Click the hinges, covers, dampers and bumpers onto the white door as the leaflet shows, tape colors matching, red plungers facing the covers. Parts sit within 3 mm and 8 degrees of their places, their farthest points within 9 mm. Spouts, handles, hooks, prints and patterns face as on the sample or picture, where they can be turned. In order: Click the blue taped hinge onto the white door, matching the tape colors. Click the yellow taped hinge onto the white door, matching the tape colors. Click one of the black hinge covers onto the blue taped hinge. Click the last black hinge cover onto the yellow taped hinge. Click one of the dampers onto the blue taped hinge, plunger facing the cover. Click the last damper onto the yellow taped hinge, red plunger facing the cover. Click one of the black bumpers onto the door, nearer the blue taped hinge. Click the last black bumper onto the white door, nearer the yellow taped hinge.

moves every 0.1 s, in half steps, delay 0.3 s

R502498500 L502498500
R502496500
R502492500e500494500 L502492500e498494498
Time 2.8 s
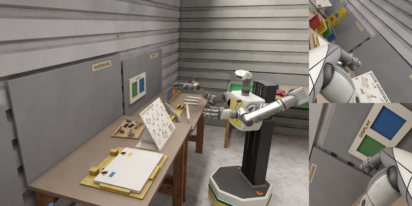C518 R556642822449489415414504551104t509490633i525612635m507613635r489613631e659700891 L588635634417496556556503583104t509510633i525388635m506387635r489387631e721608613

R502484500e500486500 L502484500e498486498
R502476500e500478500 L504478500e498478498
R504470500e500472500 L504472500e498472498
R504464500e500466500 L502464500e498466498
R502458500e500460500 L502458500e498460500
R502452500e496454500 L502452500e500456500
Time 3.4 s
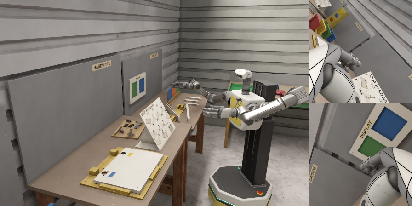C518 R556639822449489415414504550104t509490633i525612635m507613635r489613631e659695891 L588631634417496556556503583104t509510633i525388635m506387635r489387631e721604613

R502444500e496448502 L502444500e502454502
R502446500e496450502 L504446500e502454502
R502450500e498452500 L504450500e500454502
R502456500e500456500 L502454500e498456498
R502454500e498456500 L502452498e498456498
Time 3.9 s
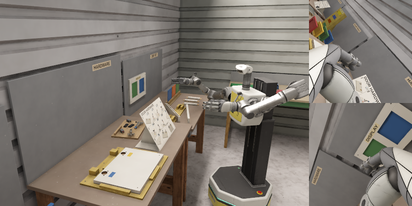C518 R556626822449489414414504550104t509490633i525612635m507613635r489613631e658683891 L588619634417496556556503583104t509510633i525388635m506387635r489387631e721592613

R502454500e498456500 L502454498e500456498
R504452500e498456500 L504454500e500456500
R504456500e500458500 L504458502e498458498
R502454500e500456500 L502454500e498458498
R502458500e500458500 L502456500e498458498
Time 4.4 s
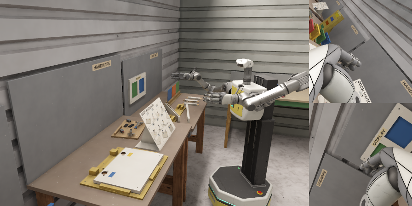C518 R556615822449489414414504550104t509490633i525612635m507613635r489613631e658672891 L588607633417496556556503583104t509510633i525388635m506387635r489387631e722581613

R502458500e500460500 L502458500e498458498
R502456500e498458500 L504456500e498458500
R502454500e498456500 L504454500e498458498
R504452500e500454500 L504452500e498456498
R504454500e500456500 L502454500e496454498
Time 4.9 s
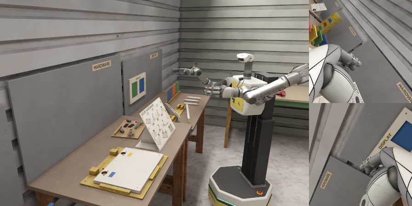C518 R556604822449489414414504550104t509490633i525612635m507613635r489613631e658661891 L588596634417496556556503583104t509510633i525388635m506387635r489387631e722570613

R502452500e498454500 L502454498e498456500
R502454500e498456500 L502454500e498458500
R502456500e500458500 L504456500e498458498
R504454500e500456500 L504454500e498456498
R504456500e500456500 L504456500e498456498
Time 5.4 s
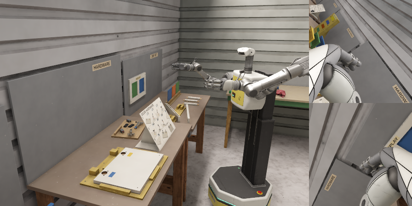C518 R556592822449489414414504550104t509490633i525612635m507613635r489613631e658649891 L588584634417496556556503583104t509510633i525388635m506387635r489387631e722558613

R502458500e500458500 L502458500e496458498
R502456500e498458500 L502456500e498458498
R502456500e498458500 L502456500e498458498
R504454500e500456500 L504456500e498458498
R504456500e500456500 L504456500e498458498
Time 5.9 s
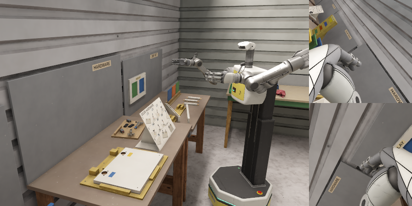C518 R556581822449489415414504550104t509490633i525612635m507613635r489613631e658638891 L588573634417496556556503583104t509510633i525388635m506387635r489387631e721547613

R504454500e498456500 L504454500e498458498
R502454500e498456500 L502454500e498458500
R502454500e498456500 L502456500e498458498
R502456500e498456500 L502456498e498458498
R502456500e500458500 L504456500e498458498
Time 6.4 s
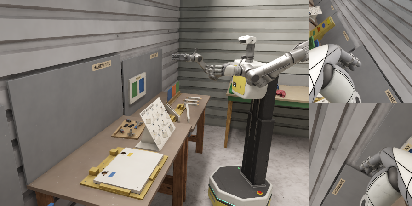C518 R556569822449489414414504550104t509490633i525612635m507613635r489613631e658626891 L588562634417496556556503583104t509510633i525388635m506387635r489387631e722535613

R504456500e500458500 L504456500e498458498
R504456500e500458500 L504456500e498458498
R504454500e498458500 L504456500e498458498
R502456500e498458500 L504456500e498458498
R502462500e502460498 L502462500e496458496
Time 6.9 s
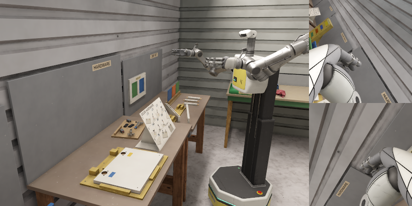C518 R556558822449489414414504550104t509490633i525612635m507613635r489613631e659615891 L588551634417496556556503583104t509510633i525388635m506387635r489387631e722524613

R502470500e504466498 L502468500e492462495
R504476500e504474498 L502476500e494472494
R504482500e500484500 L504484498e498484498
R504488500 L504492498e498494500
hold
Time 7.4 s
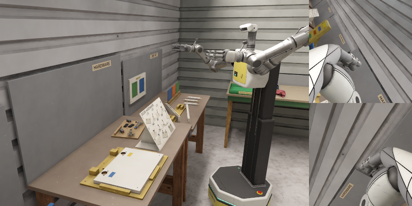C518 R556549822449489415414504551104t509490633i525612635m507613635r489613631e659606891 L588541634417496556556503583104t509510633i525388635m506387635r489387631e721514612

hold
hold
E509505
E532517
E565534
E600551
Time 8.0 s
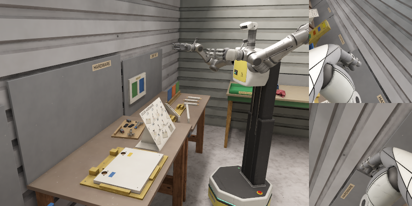C518 R556547822449489415414504550104t509490633i525612635m507613635r489613631e659605891 L588540634417496556556503583104t509510633i525388635m506387635r489387631e721513613

E626565
E641572
E640572
E625564
E596550
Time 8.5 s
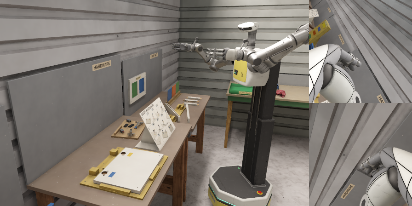C518 R556547822449489415414504550104t509490633i525612635m507613635r489613631e659605891 L588540634417496556556503583104t509510633i525388635m506387635r489387631e721513613

E559531
hold
L503498500
hold
hold
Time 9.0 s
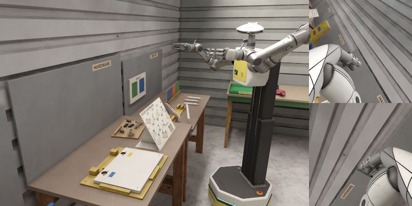C518 R556547822449489415414504550104t509490633i525612635m507613635r489613631e659605891 L588540634417496556556503583104t509510633i525388635m506387635r489387631e721513613

hold
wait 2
B502503498
B505508494
B508514489
B511521484
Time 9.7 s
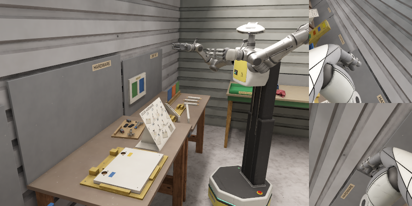C518 R556547822449489415414504551104t509490633i525612635m507613635r489613631e659605891 L588540634417496556556503583104t509510633i525388635m506387635r489387631e720513612

B515527479
B519532475
B522536471
B525542467
B528546463
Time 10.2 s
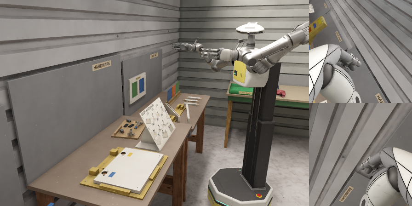C518 R556547819444489418417504556104t509490633i525612635m507613635r489613631e663605881 L576540629421496561561503579104t509510633i525388635m506387635r489387631e707513599

B531550460
B533554457
B535557455
B537560452
B538562451
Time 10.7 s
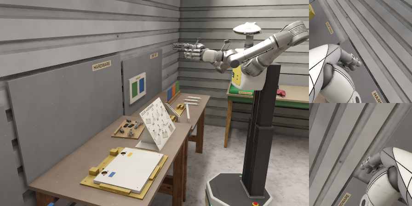C518 R555547812433489426425504567104t509490633i525612635m507613635r489613631e670605859 L550540621430496571571503570104t509510633i525388635m506387635r489387631e675513574

B539563450
B540564449
B541564448
B540565448
B540564449
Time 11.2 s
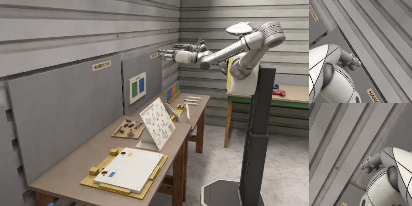C518 R552547803421489439439504579104t509490633i525612635m507613635r489613631e674605829 L513540616444496583583503556104t509510633i525388635m506387635r489387631e628513547

B539563450
B539562451
B537560452
B535556455
B532553457
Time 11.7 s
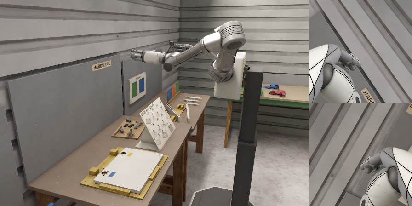C518 R548547794412489455454504589104t509490633i525612635m507613635r489613631e672605798 L475540618460496591592503540104t509510633i525388635m506387635r489387631e576513529

B530549460
B527546464
B524541468
B522536472
B519530476
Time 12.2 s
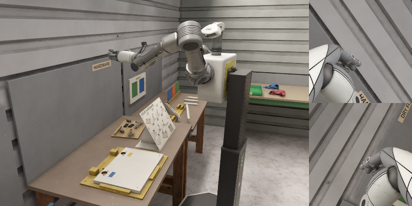C518 R543547788406489469468504595104t509490633i525612635m507613635r489613631e667605773 L444540625474496596597502526104t509510633i525388635m506387635r489387631e531513522

B515525480
B511519484
B507513489
B504507495
hold
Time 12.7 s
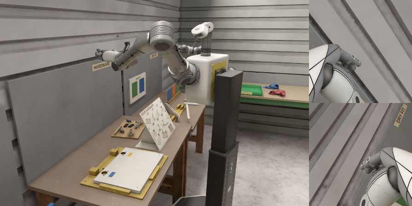C518 R540547785403489477476504597104t509490633i525612635m507613635r489613631e662605760 L428540631482496598598502518104t509510633i525388635m506387635r489387631e506513521

hold
hold
hold
hold
hold
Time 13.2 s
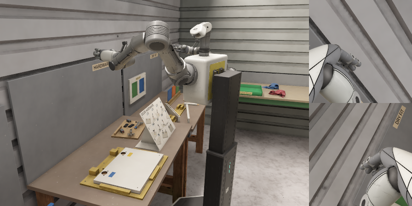C518 R540547785403489477477504597104t509490633i525612635m507613635r489613631e662605758 L427540631483496598599503517104t509510633i525388635m506387635r489387631e503513521

hold
hold
hold
hold
hold
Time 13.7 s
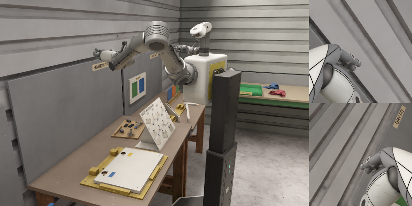C518 R540547785403489477477504597104t509490633i525612635m507613635r489613631e662605758 L427540631483496598599503517104t509510633i525388635m506387635r489387631e503513521

Lr500502500
Lr499521500
Li501500500r499555485
Lr500561458
Lr501540444
Lr502513460
hold
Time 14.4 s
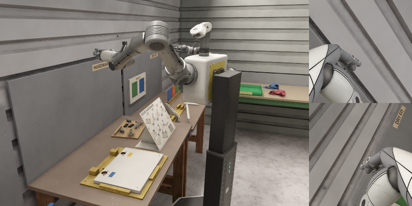C518 R540547785403489477477504597104t509490633i525612635m507613635r489613631e662605758 L427540631483496598599503517104t509510633i525388635m506387635r487432623e503513521

Lr501500495
Lr500500498
L500500498500500498500
L496504502503502494500
L491510507505504489500
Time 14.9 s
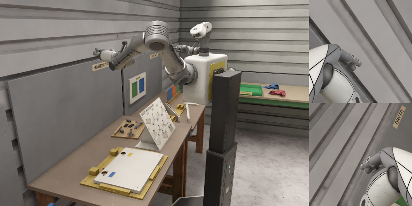C518 R540547785403489477477504597104t509490633i525612635m507613635r489613631e662605758 L427540631483496598599503517104t509510633i526388635m506387635r490457571e503513521

L484516512510506483500
L478522517511508475500
L471528523514510469500
L468532528516512464500
L465540536517514458500
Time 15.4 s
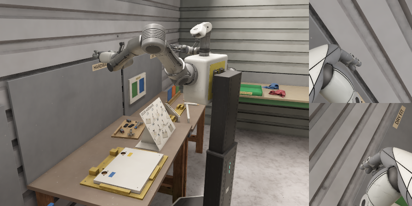C518 R540547785403489477477504597104t509490633i525612635m507613635r489613631e662605758 L423543634486492599599489513104t509510633i526388635m506387635r489457571e497518520

L464548546518514450500
L465554554517514444500
L466560564517514440500
L471566573516514435500
L476574582514514431500
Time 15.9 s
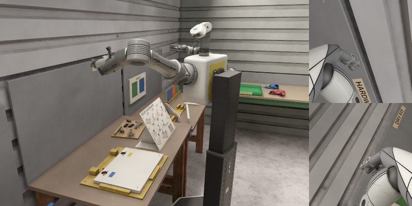C518 R540547785403489477477504597104t509490633i525612635m507613635r489613631e662605758 L414554646493480598586450496104t509510633i526388635m506387635r489457571e479534522

L485576591511514427500e416592560
L494580600507514422500e416598577
L503586605501514422500e423598587
L521588613496514419500e431594603
L533598615488512418500e438588615
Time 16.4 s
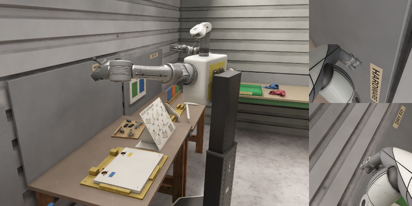C518 R540547785403489477477504597104t509490633i525612635m507613635r489613631e662605758 L408573669490473596538410479104t509510633i526388635m506387635r489457571e457558537

L539612609478506419500e449586623
L546634600467502420500e463586624
L554652585455496420500e474584632
L564656570445494425500e486578633
L576650557440490430500e496570632
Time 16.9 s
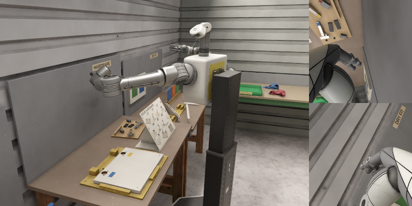C518 R540547785403489477477504597104t509490633i525612635m507613635r489613631e662605758 L416603698485496599466406491104t509510633i526388635m506387635r489457571e443581565

L585636546437488438500e507562630
L592622535434488448500e515554627
L594606523433490456500e524548622
L591590513434490462500e529540612
L586572506439488471500e532536603
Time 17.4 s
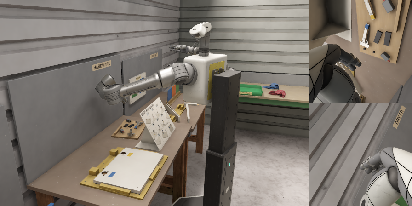C518 R540547785403489477477504597104t509490633i525612635m507613635r489613631e662605758 L436643712492554584419447526104t509510633i526388635m506387635r489457571e443600597

L581558500442490477500e533528591
L573544495448492484500e535524579
L561532493455494489500e532518568
L549522492465496492500e528514556
L537516492472496495500e523508543
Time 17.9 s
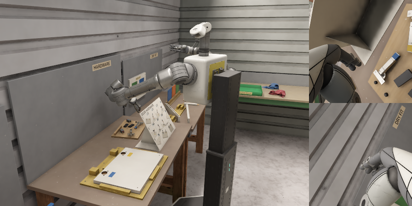C518 R540547785403489477477504597104t509490633i525612635m507613635r489613631e662605758 L458663713505590544407487535104t509510633i526388635m506387635r489457571e451609621

L527510493480498496500e516504532
L515504494490498499500e510504521
L507500495496500500500
hold
hold
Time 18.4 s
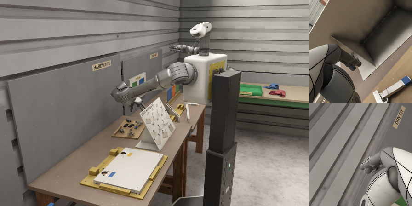C518 R540547785403489477477504597104t509490633i525612635m507613635r489613631e662605758 L467668711508597523406500534104t509510633i526388635m506387635r489457571e455611630

hold
hold
hold
L501496494
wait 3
L500502498502500502500t500497501i500501501m500501500
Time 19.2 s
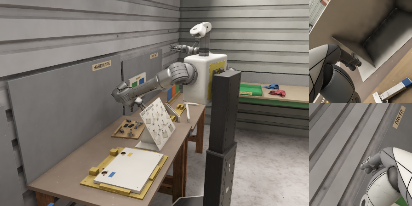C518 R540547785403489477477504597104t509490633i525612635m507613635r489613631e662605758 L467667711508597523406500534104t509510633i526388635m506387635r489457571e455611630

L500510498503500506500t501494501i500505501m500504500
L500530496t501491501i500508501m500508500
L500548496t502490500i500509500m500510500
L500556496500500498500t502491499i500503498m500510500
L500552498499500494500t501491500i500502498m500510500
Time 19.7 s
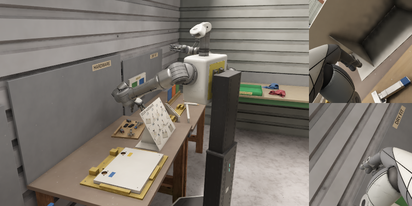C518 R540547785403489477477504597104t509490633i525612635m507613635r489613631e662605758 L467670711505597524406497534093t510503634i526396637m506392635r489457571e455612629

L500540498t501491500i500503499m500510500
L500528496t502490500i500507500m500510500
L500514496t502490500i500509500m500511500
Lt502490500i500510500m500511500
Lt501492500i500510500m500506500
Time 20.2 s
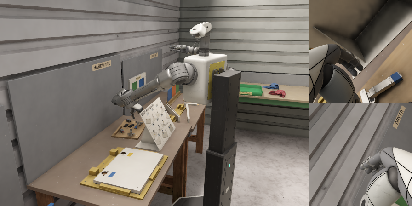C518 R540547785403489477477505597104t509490633i525612635m507613635r489613631e662605758 L467683711509597523406500534066t512488634i525404636m506409635r489457571e460616632

Lt500498500i500511500m500505500
Lt500498500i500505500m500504500
Lt500498500i500505500
Lt500497499i500503499
L502500496t500501500i500502500m500501500
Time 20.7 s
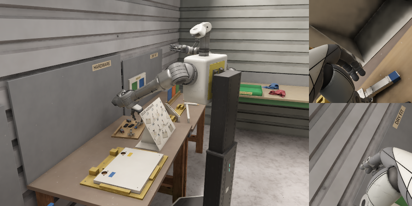C518 R540547785403489477477504597104t509490633i525612635m507613635r489613631e662605758 L467683711508597523406500534042t514479634i525419636m506421635r489457571e460617632

L502512496t500498500i500504500m500504500
L502526496500502500500t501495501i500507500m500508500
L500534498t501491500i500510500m501510500
L500532498t502489500i500510500m501510500
L500524496t502489500i500505500m500505500
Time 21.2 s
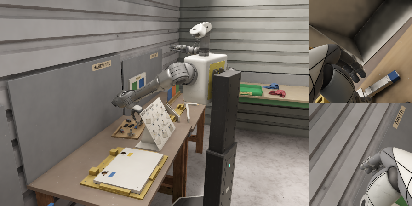C518 R540547785403489477477504597104t509490633i525612635m507613635r489613631e662605758 L467686711508597523406500535033t514475634i525426635m506427635r489457571e461618633

L501514494t501492500i500506500m500505500
L500506496t500497499i500503499m500503499
Lt501485494i499509497m499509496r500499498
Lt503474488i498513494m499513493r500500497
L500502496t503473489m499513494r500500497
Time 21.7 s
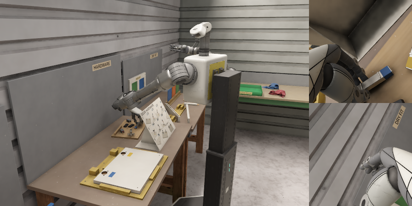C518 R540547785403489477477504597104t509490633i525612635m507613635r489613631e662605758 L467691711509597523406500535013t516465635i526436636m507436636r489457571e463619635

Lt503472488i497514495m499514494r500500497
Lt503471487m499514493r500500497
Lt503471487i497514494r500500497
Lt503472488i497514494r500499497
L500498496t502473489r500499497
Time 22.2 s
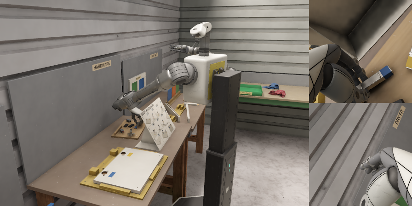C518 R540547785403489477477504597104t509490633i525612635m507613635r489613631e662605758 L467692711508597523406500535010t516463633i526437635m507437635r489456566e463619635

L500480496t502474489i498513495m498513494r500499497
L499460490500502502500t502474489
L496444467501508510500t502474489r500499498
L491440441504516519500t502474489
L484446417503522523500t502475490r500498499
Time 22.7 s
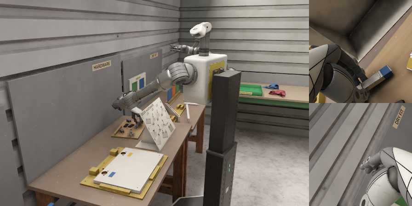C518 R540547785403489477477504597104t509490633i525612635m507613635r489613631e662605758 L467688710508597523406499535010t516463633i526437635m506437635r489455562e461618633

L479456403499526522500t502475490
L476466396497526522500t502475490
L476474394496526520500t501475490i497512495m500512494
L477478392494526519500t501475490
L477480390494526519500t501475490i498513495e479472423
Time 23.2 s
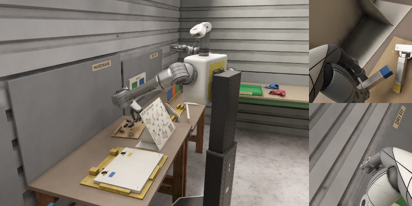C518 R540547785403489477477504597104t509490633i525612635m507613635r489613631e662605758 L462676690493597524417481552010t516463633i526437635m506437635r489453560e449610612

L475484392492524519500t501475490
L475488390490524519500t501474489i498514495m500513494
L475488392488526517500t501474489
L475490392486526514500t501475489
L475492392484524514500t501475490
